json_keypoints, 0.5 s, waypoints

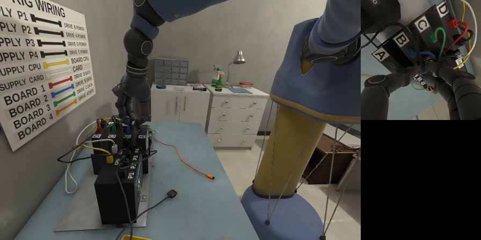R 243 -1020 979, -22 -14 -97, -56 -79 24, 14, tips 0 -20 177, 15 17 178, -15 17 178. Base. Camera 787 -901 1231, -91 9 -41, 7 100 7
{"arm": {"points": [268.8, -1002.9, 1095.3, 252.4, -1006.4, 975.3, 233.4, -1033.6, 983.5], "thumb": [0.0, -19.5, 176.6], "index": [15.2, 17.5, 178.0], "middle": [-15.2, 17.0, 177.9]}, "base": [0.0, 0.0, 0.000]}

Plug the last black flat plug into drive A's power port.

{"arm": {"points": [252.3, -995.0, 1157.0, 236.6, -997.3, 1036.7, 216.0, -1026.7, 1045.6], "thumb": [0.0, -20.6, 177.0], "index": [15.2, 18.6, 177.9], "middle": [-15.2, 18.8, 178.4]}}
